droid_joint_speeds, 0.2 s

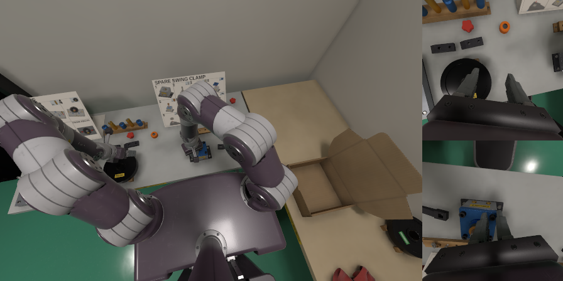R joints -34 42 39 89 1 11 18, 350 11 94, -1 0 -100, -27 96 0, 20. L joints 35 29 38 104 104 19 22, 397 338 165, 36 -14 -92, -35 -94 0, 60. Torso joints 906. Base. Camera 5 -11 902, 45 -9 -89, -20 -98 0

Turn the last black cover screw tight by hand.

[0.02, -0.02, 0.05, -0.02, 0.15, -0.02, -2.21, 0.79, 0.00, 0.00, 0.00, 0.00, 0.00, 0.00, 0.00, 0.36, 0.000, 0.000, 0.000, 0.00]
